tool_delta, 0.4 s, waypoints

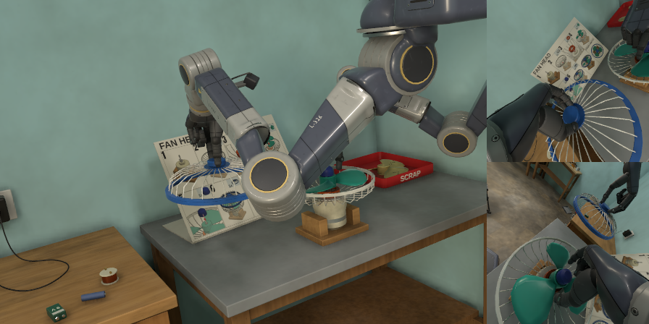R 170 369 1234, 0 100 0, -83 0 -55, 46, tips 15 5 124, 15 89 126, 7 43 74, -10 40 66, -21 39 59. L -94 271 1090, 0 100 0, 15 0 -99, 33, tips 16 -22 124, 24 -71 126, 6 -71 125, -10 -43 56, -22 -42 51. Base. Camera 541, -3 25 97, 99 12 0

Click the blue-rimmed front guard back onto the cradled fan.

R500499499500500500490t500507500i500493500m500500499r500500500l500500500 L500500500500499500484t503462485i497521494m500519492r500500500l501501501 B500500500
